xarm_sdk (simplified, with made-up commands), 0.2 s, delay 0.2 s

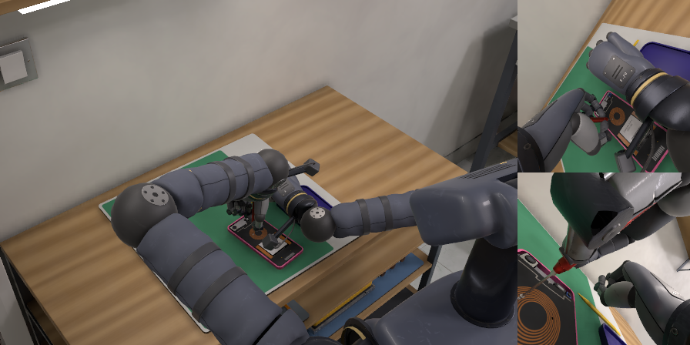R 681 37 835, 77 -5 -64, 62 31 72, 0, tips 35 65 102, 21 42 64, 5 40 64, -10 38 59, -22 38 55. L 552 111 844, -20 9 -98, -98 -3 20, 0, tips 18 -36 107, 19 -57 108, 6 -46 63, -10 -43 56, -22 -42 51. Base. Camera -283 470 1796, 69 -31 -66, -39 -92 2
right.set_servo_cartesian([680.7, 36.5, 835.3, 131.3, 15.3, 99.6])
right.set_gripper_position(0)
right.move_thumb(34.8, 65.1, 101.9)
right.move_index(20.7, 41.7, 63.9)
right.move_middle(5.4, 40.0, 64.2)
right.move_ring(-9.9, 38.0, 59.0)
right.move_little(-22.1, 37.8, 54.8)
left.set_servo_cartesian([551.7, 111.0, 843.8, 168.4, 5.1, -89.4])
left.set_gripper_position(1)
left.move_thumb(17.5, -36.0, 106.5)
left.move_index(18.9, -56.8, 107.7)
left.move_middle(5.9, -45.5, 63.1)
left.move_ring(-9.8, -43.2, 56.0)
left.move_little(-21.9, -41.6, 50.7)
base.move(0.0, 0.0, 0.0)

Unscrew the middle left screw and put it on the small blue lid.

right.set_servo_cartesian([681.1, 36.5, 835.0, 131.3, 15.3, 99.6])
right.move_thumb(34.3, 65.5, 101.7)
right.move_index(20.6, 41.7, 64.5)
right.move_middle(5.4, 39.7, 64.3)
right.move_ring(-9.9, 38.0, 58.9)
right.move_little(-21.8, 37.4, 55.0)
left.set_servo_cartesian([550.1, 110.4, 841.3, 168.0, 5.3, -74.6])
left.set_gripper_position(0)
left.move_thumb(17.9, -44.3, 102.1)
left.move_index(19.7, -51.8, 105.7)
left.move_middle(6.0, -45.3, 63.1)
left.move_ring(-10.0, -42.5, 55.7)
left.move_little(-21.6, -41.7, 50.6)
